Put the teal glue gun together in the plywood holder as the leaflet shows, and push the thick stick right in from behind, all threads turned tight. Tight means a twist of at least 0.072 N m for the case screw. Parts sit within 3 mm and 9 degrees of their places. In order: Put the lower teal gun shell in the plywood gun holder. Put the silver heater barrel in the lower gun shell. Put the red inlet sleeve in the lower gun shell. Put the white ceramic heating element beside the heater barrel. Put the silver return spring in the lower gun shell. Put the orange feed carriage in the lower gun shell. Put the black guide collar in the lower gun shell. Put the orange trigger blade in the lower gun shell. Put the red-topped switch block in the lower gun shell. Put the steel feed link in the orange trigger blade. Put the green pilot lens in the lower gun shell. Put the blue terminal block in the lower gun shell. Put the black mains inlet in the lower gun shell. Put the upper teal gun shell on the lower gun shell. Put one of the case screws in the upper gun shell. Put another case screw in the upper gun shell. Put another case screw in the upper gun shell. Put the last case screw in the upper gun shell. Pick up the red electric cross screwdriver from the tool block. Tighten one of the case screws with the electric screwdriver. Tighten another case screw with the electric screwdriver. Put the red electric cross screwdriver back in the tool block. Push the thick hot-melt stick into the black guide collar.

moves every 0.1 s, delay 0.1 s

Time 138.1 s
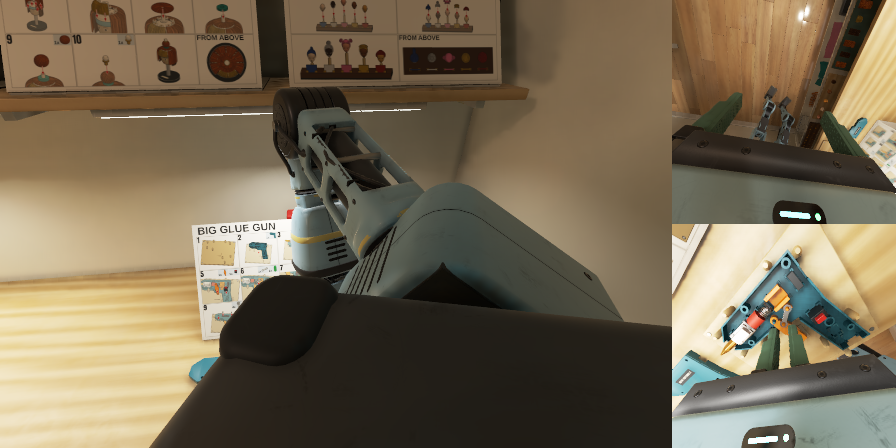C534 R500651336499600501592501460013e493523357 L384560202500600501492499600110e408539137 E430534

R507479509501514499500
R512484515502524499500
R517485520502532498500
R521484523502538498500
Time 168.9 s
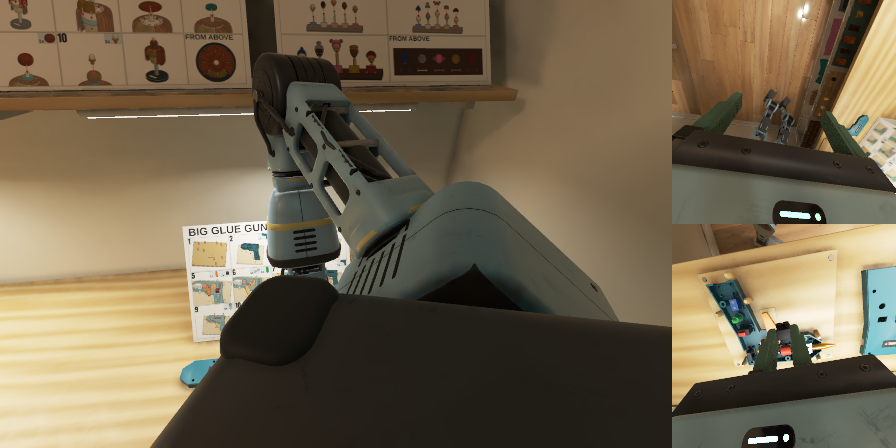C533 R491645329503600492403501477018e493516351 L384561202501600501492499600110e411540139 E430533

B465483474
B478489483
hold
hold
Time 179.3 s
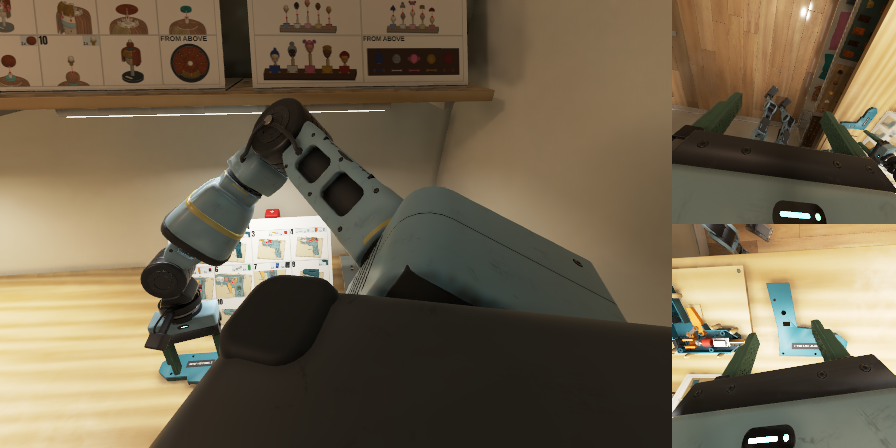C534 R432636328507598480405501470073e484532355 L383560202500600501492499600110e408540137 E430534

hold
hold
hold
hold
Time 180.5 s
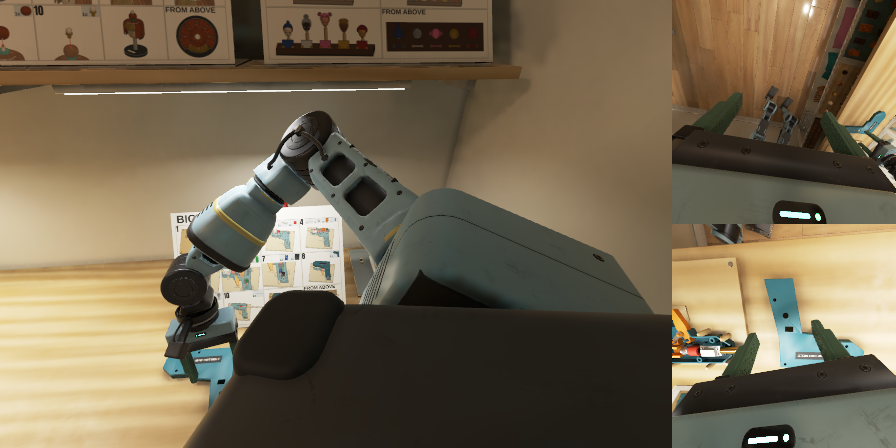C534 R443637325508598480405501470073e496537359 L393561198502600500491500600110e414539133 E430534

R498497500 L502497500
hold
R499500500 L500499500
R500503500500500500500
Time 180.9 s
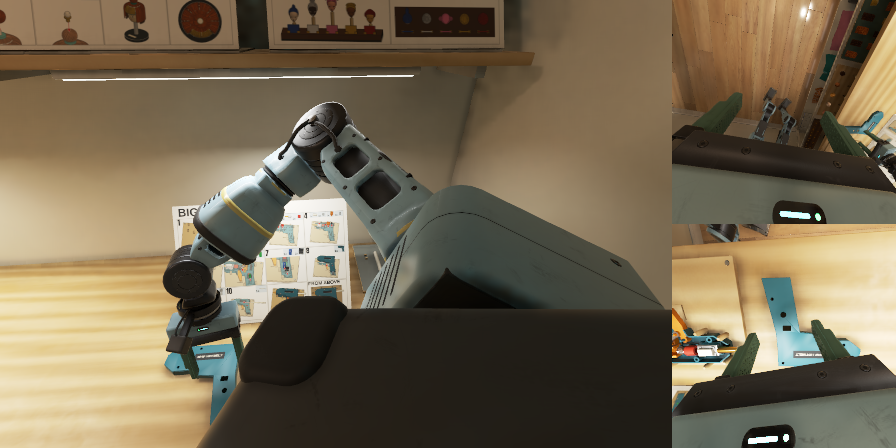C534 R444633324507598480405501470073e498535359 L395557198500600501492499600110e415537132 E430534

hold
R500505500500500500486 L500501500
R500514501501500500500
R499522501502500500500
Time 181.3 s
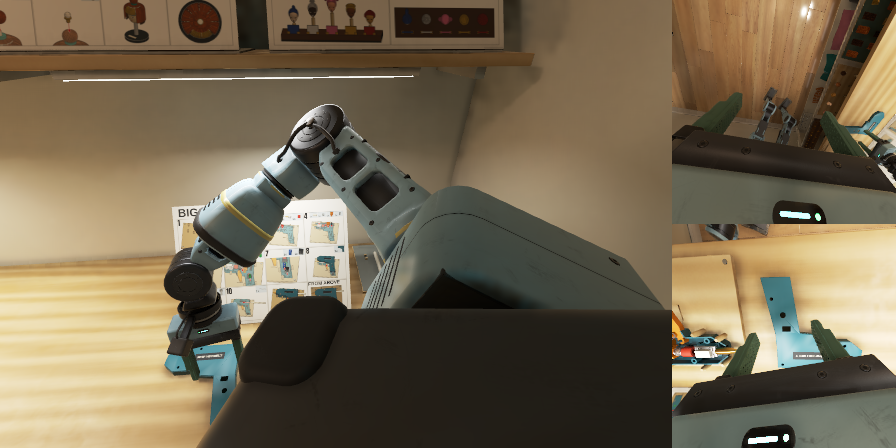C534 R444636324507598481405501470059e497536359 L395557198500600500492500600110e415537132 E430534

R499527501
R500526501
R501521500
R500514500
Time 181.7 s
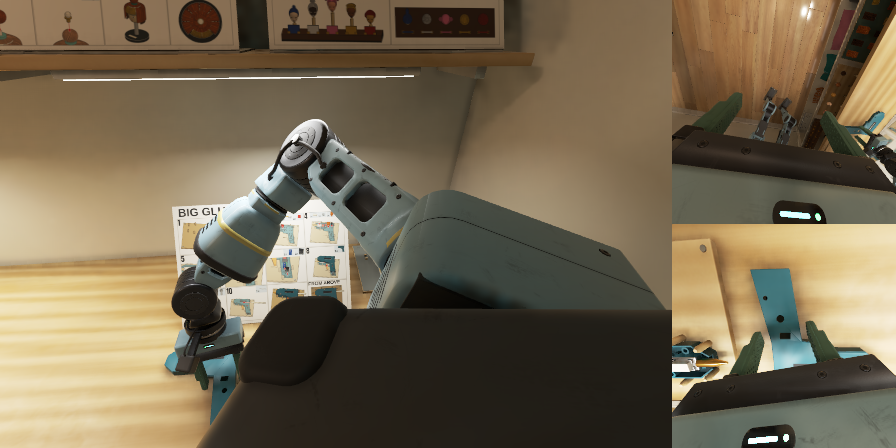C534 R443647325507598482405501470059e493541357 L395557198500600500492500600110e415537132 E430534

hold
hold
R500500500500501500473
hold
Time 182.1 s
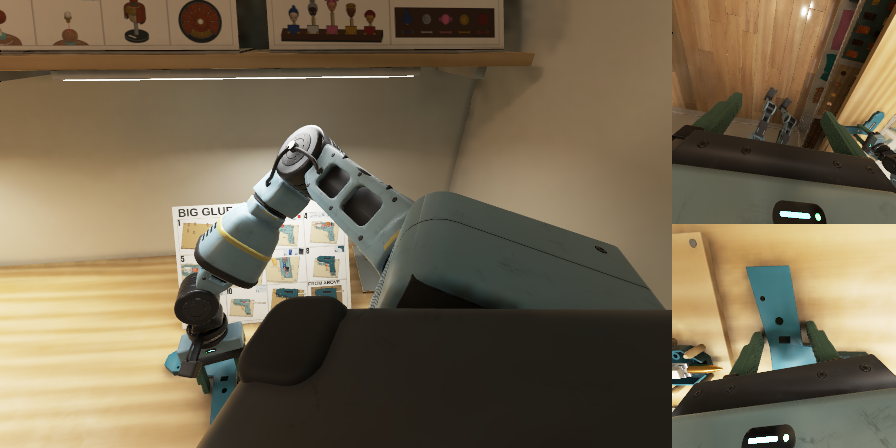C534 R443648325507598482404501471049e492542357 L395557198500600500492500600110e415537132 E430534

hold
hold
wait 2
R500491500
R501481500
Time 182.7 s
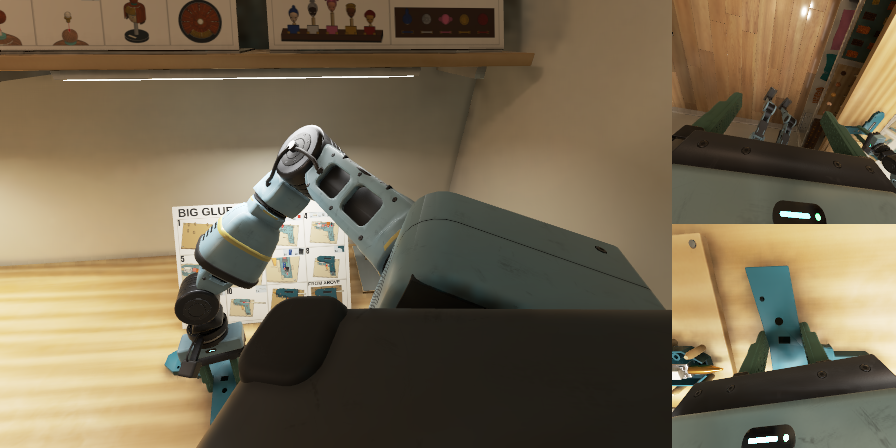C534 R444648325507598482404501471043e493541357 L395557198500600500492500600110e415537132 E430534

R504471500
R512467500500499500500
R525474501
R537486503
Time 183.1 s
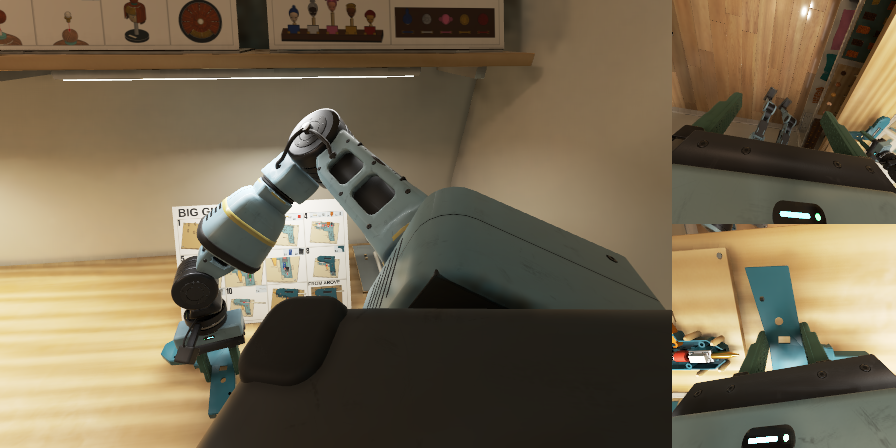C534 R447635325506598482405500470043e502534361 L395557198500600500492500600110e415537132 E430534

R549495504500499500500
R557498504
R558499503
R555499503
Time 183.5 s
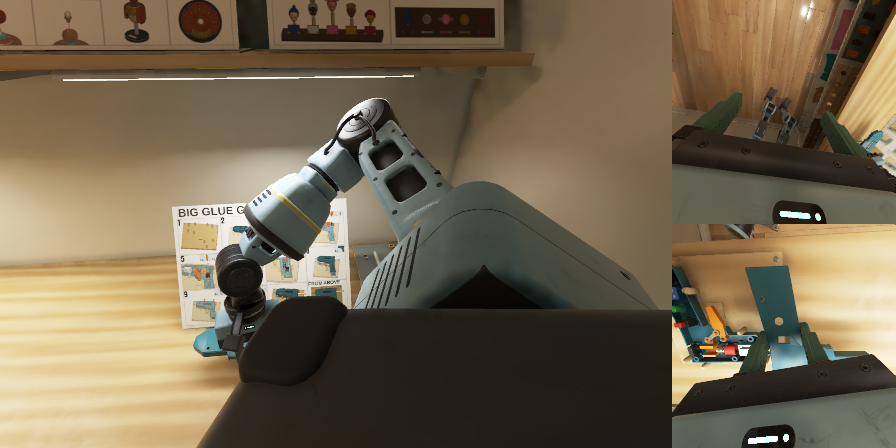C534 R470633327506598482405500469043e527536366 L395557198500600500492500600110e415537132 E430534

R547500503500499499500
R536500502
R530500501500499499500e557549487
R528501502500499500500e555553479
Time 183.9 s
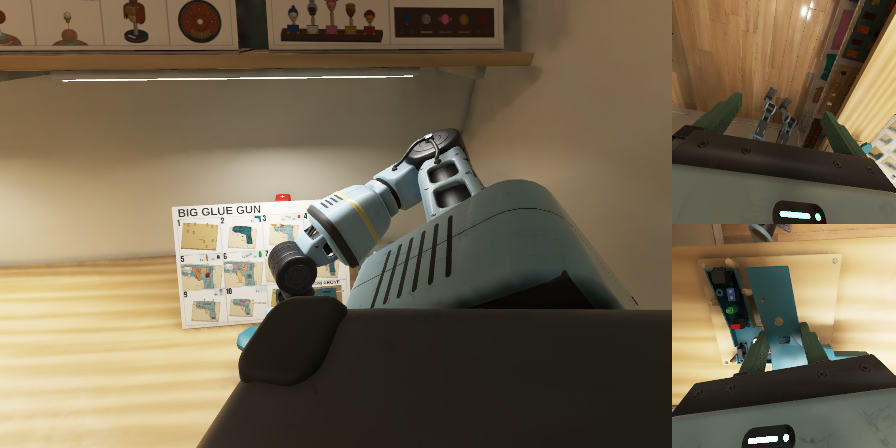C534 R487633328506598482405500469043e548548366 L395557198500600501492500600110e415537132 E430534

R531501503e552546472
R533501504e545534470
R523503503e529518479
R513507502e513508489
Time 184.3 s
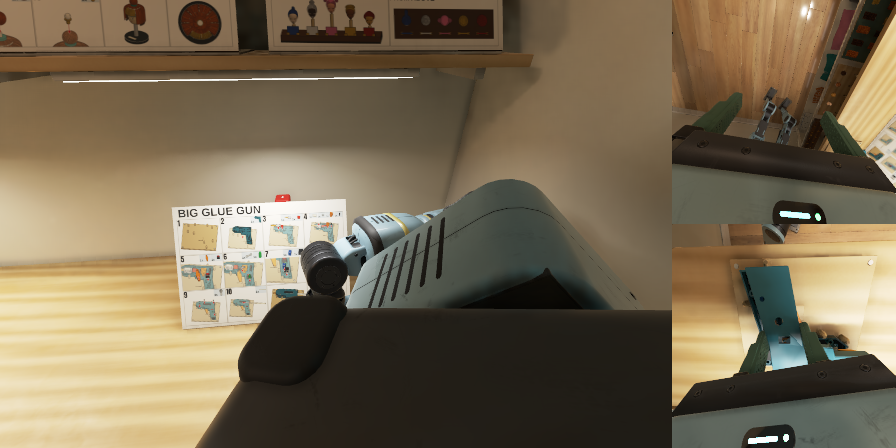C534 R501634329505598481405499468043e574570353 L395558198500600500492500600110e414537132 E430534

R505505501e504503496
Re502500499
hold
hold
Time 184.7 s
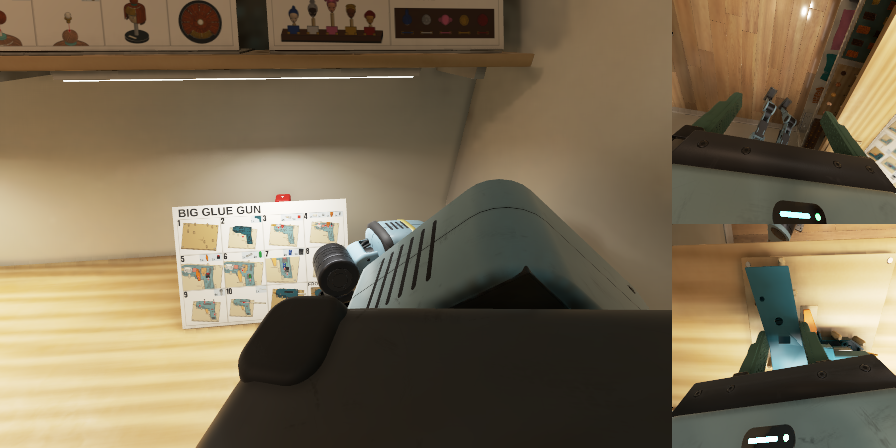C534 R503635329506598482405500468043e576571352 L395557198500600500492500600110e415537132 E430534

R501500500
R502500499500500499500
R503501497
R504501496500500499500
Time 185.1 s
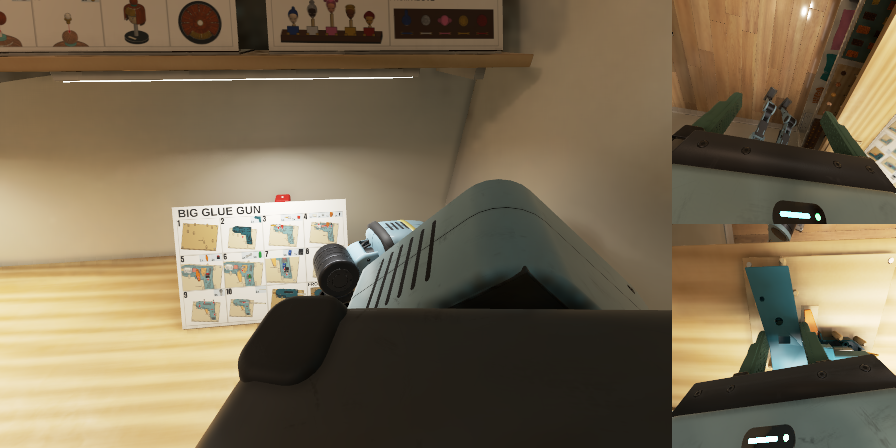C534 R504635329507598482405501468043e576571352 L395558198500600500492500600110e415537132 E430534

R503502497
R501504499
R500505500
R499506500
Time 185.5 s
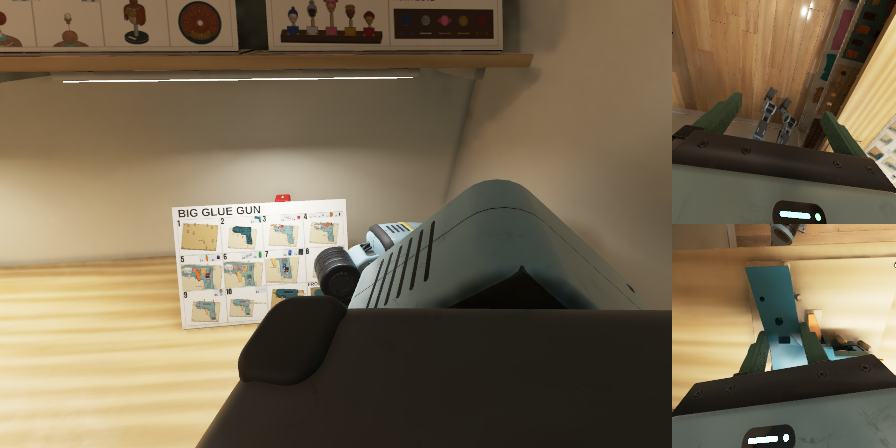C534 R505637328508598482405501468043e576571352 L395558198500600500492500600110e415537132 E430534

R500506500
R500505500
R500505500
R500505500
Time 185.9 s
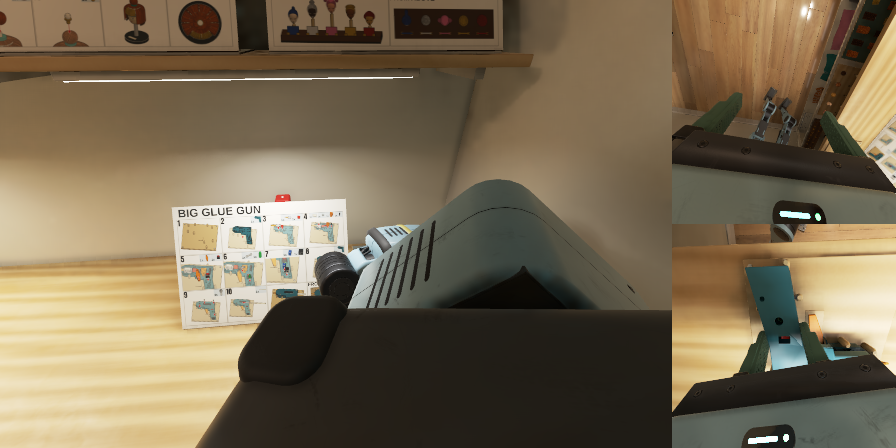C534 R505639328508598482405501468043e575571352 L395558198500600500492500600110e415537132 E430534

R500504500
R500504500
R500505501
R500505501
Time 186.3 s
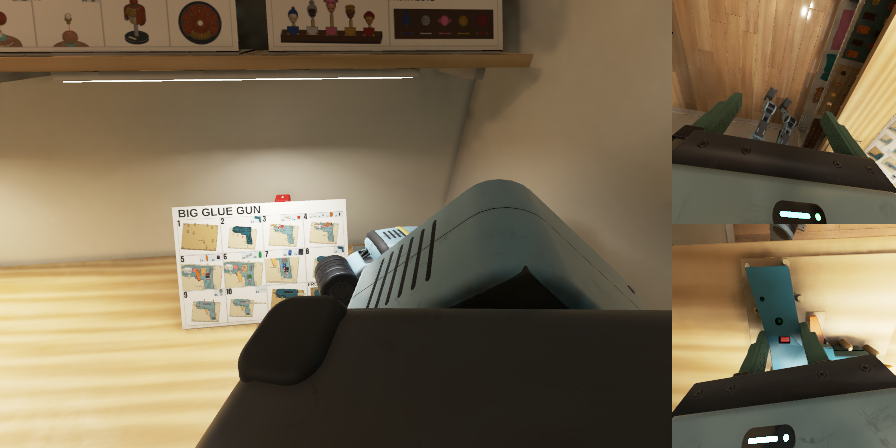C533 R504641328507598483405501468043e575571353 L395558198500600500492500600110e415537132 E430534

hold
R500503501
R500503501
hold
R500500501500500500500
hold
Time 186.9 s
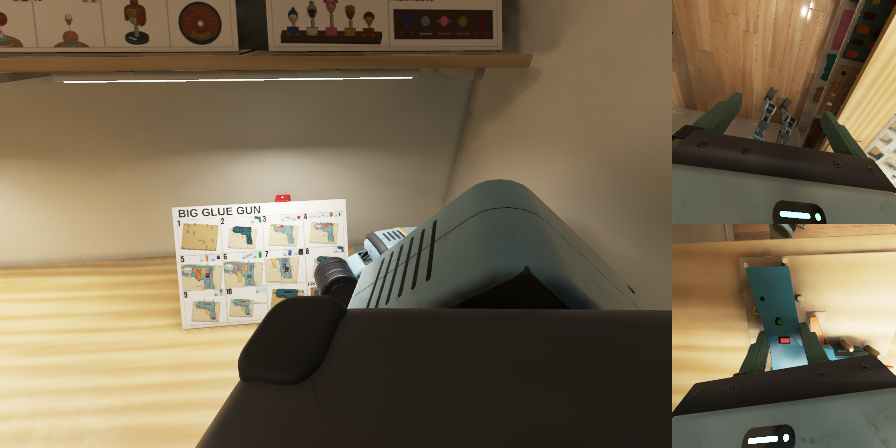C533 R504641328507598483405501468043e574571353 L395558198500600500492500600110e415537132 E430534

hold
hold
R500500500
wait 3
R500500500500500500510
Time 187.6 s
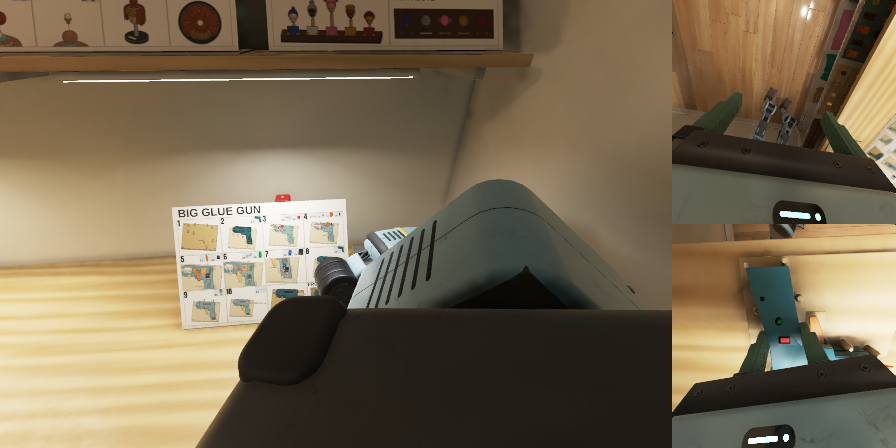C534 R505641327507598483405501468043e575571352 L395558198500600500492500600110e415537132 E430534

R500500500500500500508
hold
hold
R500498500
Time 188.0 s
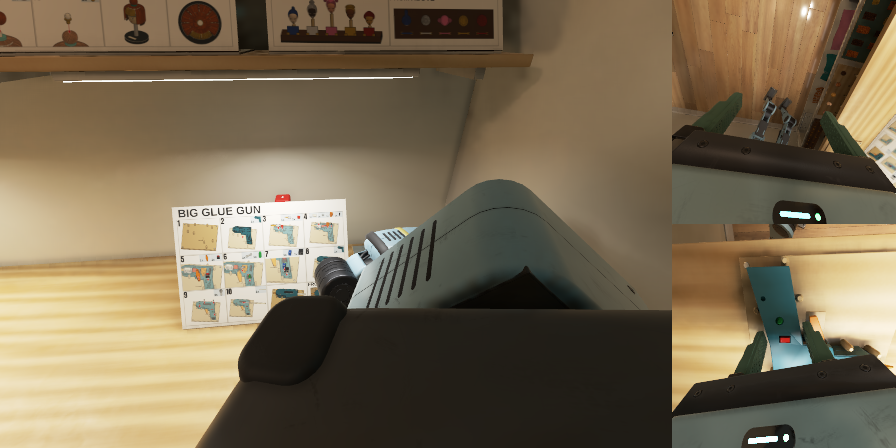C534 R505641327507598483405501468051e575571352 L395558198500600500492500600110e415537132 E430534

R500492500498500500500
R499484501
R496476502500502500500
R490468504500505500500
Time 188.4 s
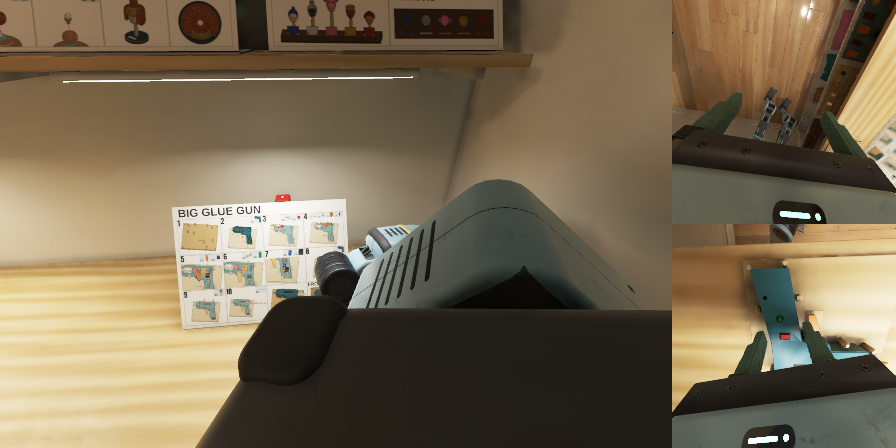C534 R504636328507598481405501468051e576571352 L395558198500600500492500600110e415537132 E430534

R479462509500510500500
R470457514500516500500
R467454519500524500500
R469455521501529500500
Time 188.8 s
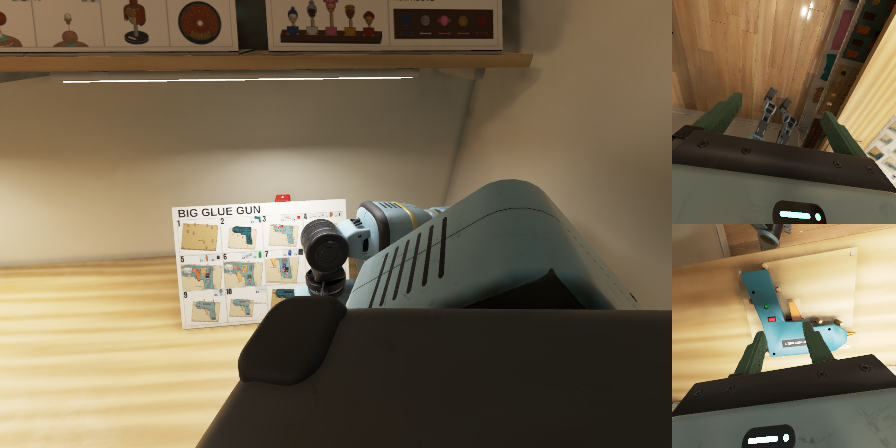C534 R494618332503598481401500488051e568567357 L395558198500600500492500600110e415537132 E430534

R473461521501530500500
R476470519501529500500
R479487515500527500500
R482502512500523500500
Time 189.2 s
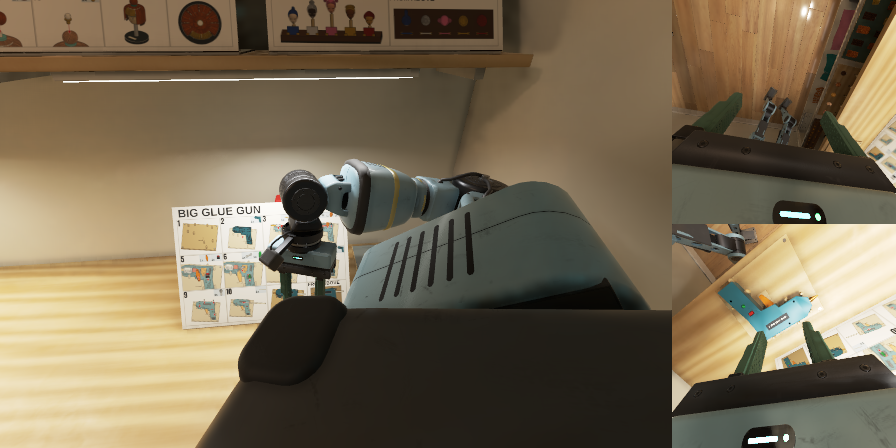C534 R482603341494598483405500532051e561560362 L395558198500600500492500600110e415537132 E430534

R489510507501516500500
R494511504501509500500
R498507501
hold
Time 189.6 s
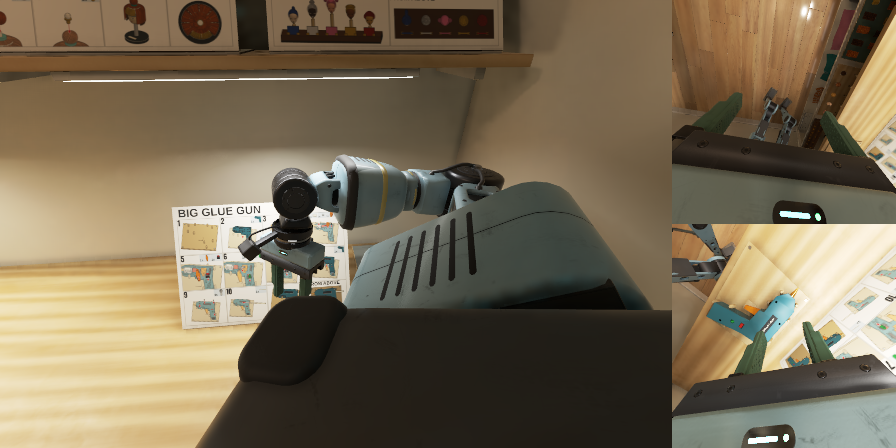C534 R478606344491599485414500552051e559558362 L395558198500600500492500600110e415537132 E430534

hold
hold
B503502495
B512506482
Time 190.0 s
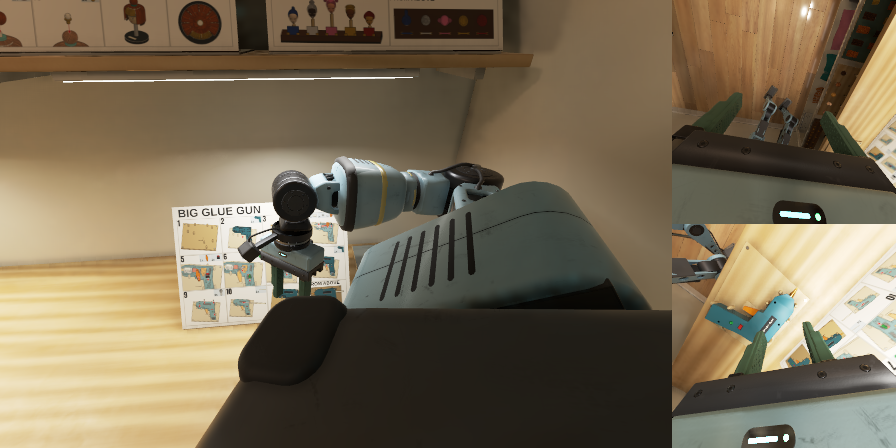C534 R478607343491598485414500551051e559558362 L395557198500600500492500600110e414537132 E430534

B524511465
B534515450
B541518440
B544519436
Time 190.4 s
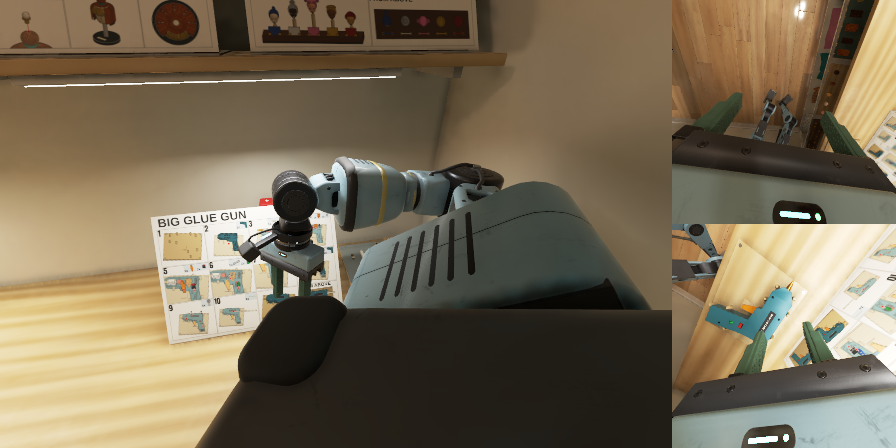C533 R478607344491599485414500551051e559558363 L395558198500600500492500600110e415537132 E430534

B543519437
B539517442
B531513453
B521509468
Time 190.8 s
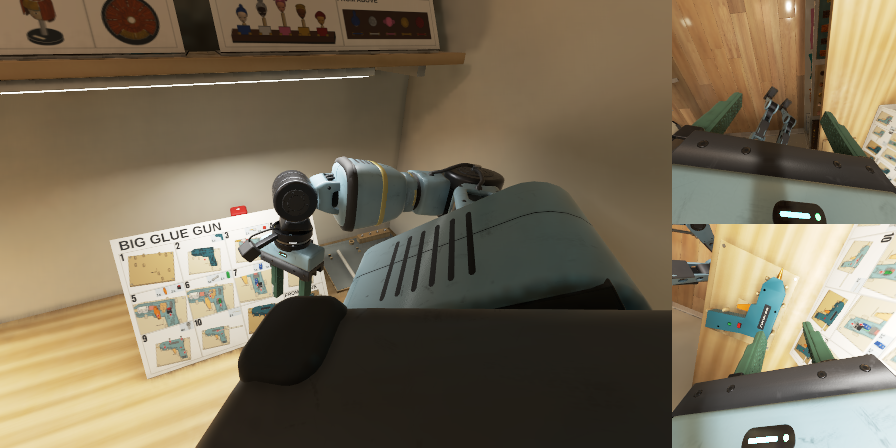C533 R478607344491599485414500551051e560558363 L395558198501600500492500600110e416537132 E430534

B509504485
hold
hold
hold
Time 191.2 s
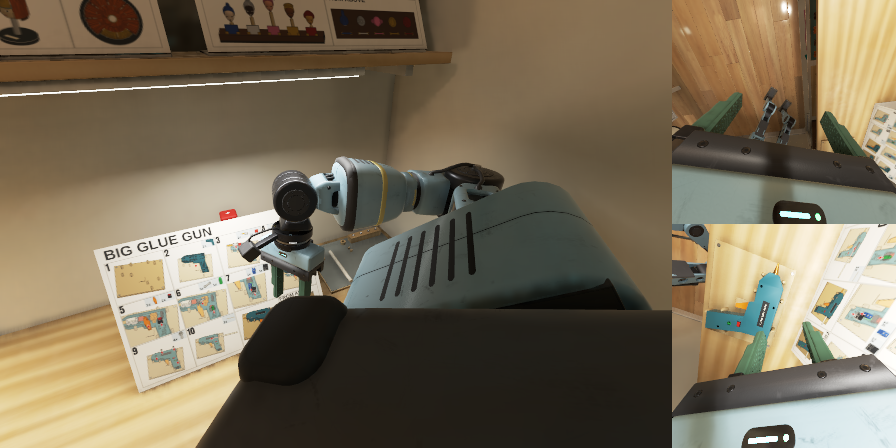C534 R478607344491598485414500551051e559558362 L395557198500600500492500600110e414537132 E430534

hold
hold
hold
hold
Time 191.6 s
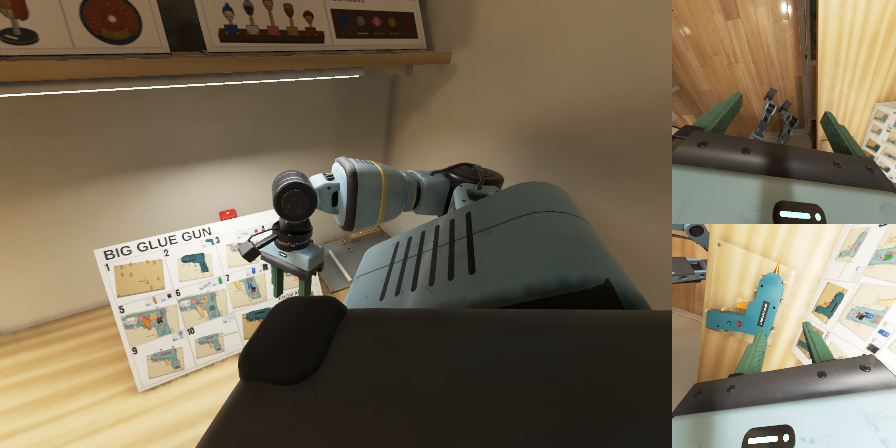C534 R478607343491599485414500551051e559558362 L395558198500600500492500600110e415537132 E430534

R500502500 L500502500
R500509500500500499500e499513500 L499509500500500499500e498508500
R501517500e498529499 L499518500e495518501
R501523499499500499500e498541498 L499524501e494525500
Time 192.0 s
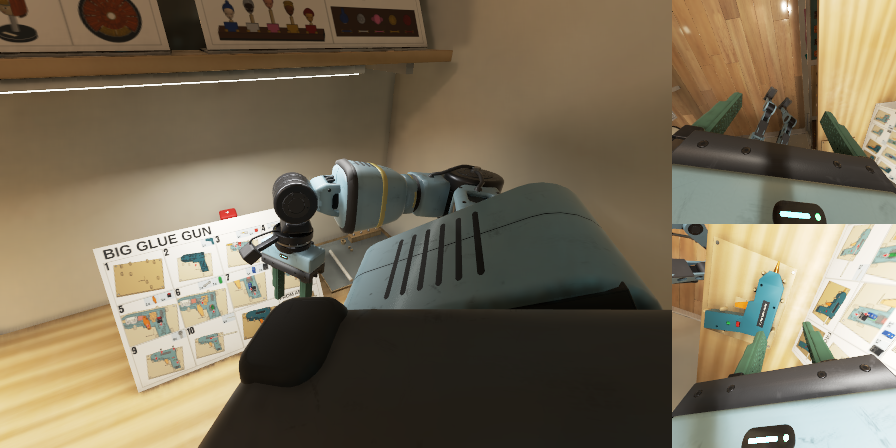C533 R480607343492599485414501551051e561560362 L396559197501600500492500600110e416538131 E430533

R500525500e498541497 L500525500500500500500e495523499
R499523500e499535497 L500523500e497520498
R500518500e499527498 L500518500e497517499
R500516500e499525499 L500515500e497516499
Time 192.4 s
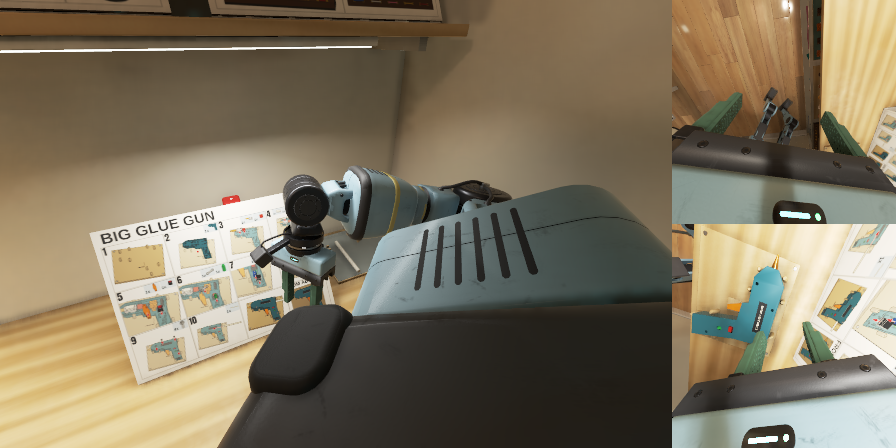C534 R484607341493599485414502551051e564566359 L400559196501600500492500600110e418537129 E430533

R500518500e499528498 L501517500e497518499
R499515500e499526499 L501515500e497517499
R499515500501500501500e499524499 L500515500500500501500e498516500
R500516500e499527498 L500516500e498518500
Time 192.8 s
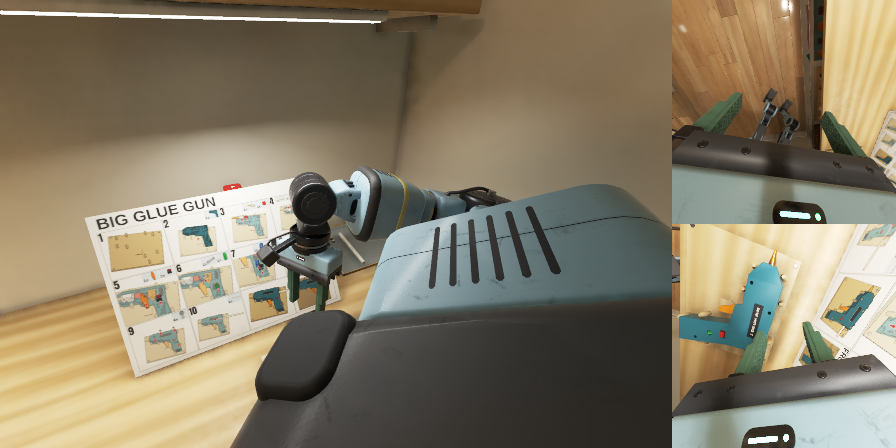C534 R487606340492599485414501551051e567568357 L403557195501600500492500600110e420536128 E430534

R500513500e498526499 L500512500e498516500
R499506500500500501500e498517499 L500505500e499509500
Re499507499
L501499500
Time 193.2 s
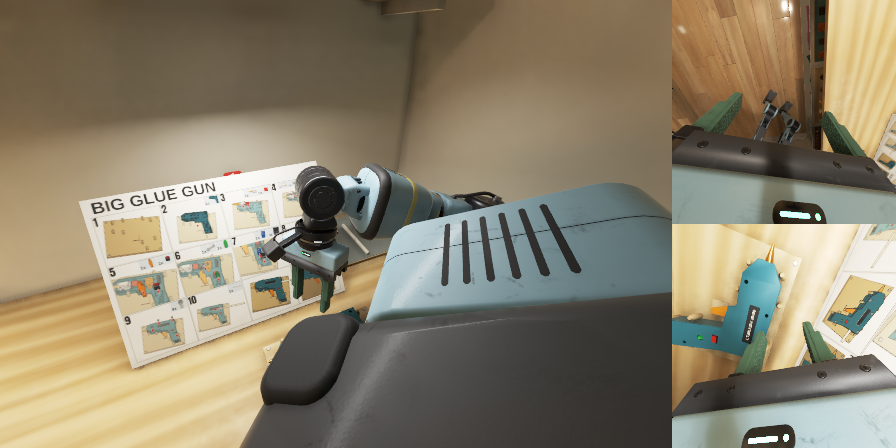C534 R489603340491599485414500551051e567571356 L405554194500600500492500600110e421534128 E430534

L500501499500500500500
hold
R500500501500500500472 L500501500
R501495504500504500500
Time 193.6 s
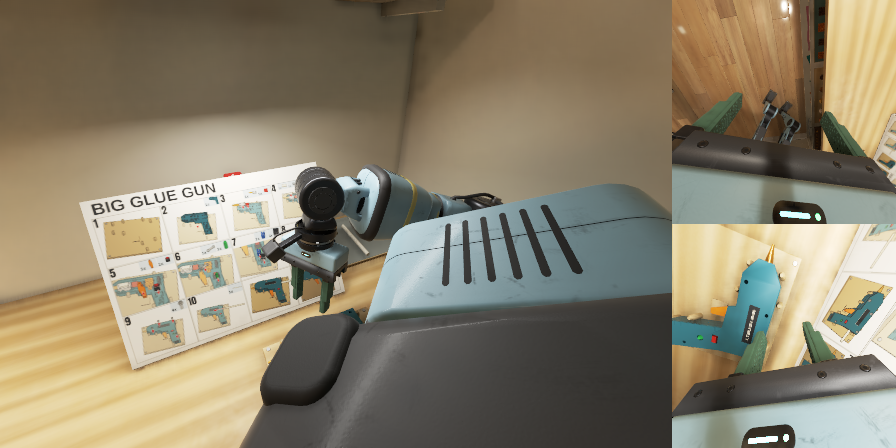C534 R489603340491599485414500551050e567571356 L405554194500600500492500600110e421534127 E430534

R502487508499510500500
R504476516499518500500e502498500
R505465524499525500500e503490502
R506458528499529500500e501485504
